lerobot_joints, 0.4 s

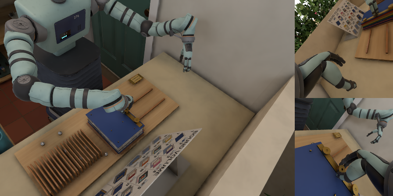R joints 88 53 -70 72 143 -79 -39, 592 -136 103, 1 0 -100, -3 100 0, 17, tips 13 24 104, 20 53 105, 5 54 105. L joints 70 32 1 70 89 -117 13, 667 228 168, 0 0 -100, -73 68 0, 60, tips 13 -3 104, 18 -76 105, 4 -76 105. Torso joints 181. Base. Camera 913 -549 858, -30 55 -78, 81 58 10
{"right_j1.pos": 87.6, "right_j2.pos": 53.4, "right_j3.pos": -69.7, "right_j4.pos": 72.4, "right_j5.pos": 143.3, "right_j6.pos": -79.2, "right_j7.pos": -39.1, "right_grip.pos": 21, "right_thumb_x.pos": 12.6, "right_thumb_y.pos": 24.0, "right_thumb_z.pos": 103.9, "right_index_x.pos": 20.0, "right_index_y.pos": 52.7, "right_index_z.pos": 105.3, "right_middle_x.pos": 5.3, "right_middle_y.pos": 54.4, "right_middle_z.pos": 105.3, "left_j1.pos": 69.7, "left_j2.pos": 31.6, "left_j3.pos": 0.5, "left_j4.pos": 69.7, "left_j5.pos": 88.8, "left_j6.pos": -116.5, "left_j7.pos": 13.0, "left_grip.pos": 74, "left_thumb_x.pos": 13.0, "left_thumb_y.pos": -3.2, "left_thumb_z.pos": 104.2, "left_index_x.pos": 17.8, "left_index_y.pos": -75.6, "left_index_z.pos": 105.3, "left_middle_x.pos": 3.5, "left_middle_y.pos": -75.9, "left_middle_z.pos": 105.4, "t1.pos": 180.7, "forward.pos": 0.0, "left.pos": 0.0, "turn_left.pos": 0.0}

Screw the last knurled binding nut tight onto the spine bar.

{"right_j1.pos": 89.1, "right_j2.pos": 60.6, "right_j3.pos": -75.9, "right_j4.pos": 86.9, "right_j5.pos": 124.5, "right_j6.pos": -56.9, "right_j7.pos": -13.8, "right_grip.pos": 3, "right_thumb_x.pos": 13.6, "right_thumb_y.pos": 36.5, "right_thumb_z.pos": 100.5, "right_index_x.pos": 19.1, "right_index_y.pos": 46.1, "right_index_z.pos": 103.3, "right_middle_x.pos": 5.3, "right_middle_y.pos": 47.4, "right_middle_z.pos": 102.8, "left_j1.pos": 69.7, "left_j2.pos": 31.6, "left_j3.pos": 0.5, "left_j4.pos": 69.4, "left_j5.pos": 88.7, "left_j6.pos": -116.4, "left_j7.pos": 12.8, "left_grip.pos": 74, "left_thumb_x.pos": 13.2, "left_thumb_y.pos": -3.8, "left_thumb_z.pos": 104.2, "left_index_x.pos": 17.7, "left_index_y.pos": -75.9, "left_index_z.pos": 105.2, "left_middle_x.pos": 3.6, "left_middle_y.pos": -76.0, "left_middle_z.pos": 105.4, "t1.pos": 181.1, "forward.pos": 0.0, "left.pos": 0.0, "turn_left.pos": 0.0}
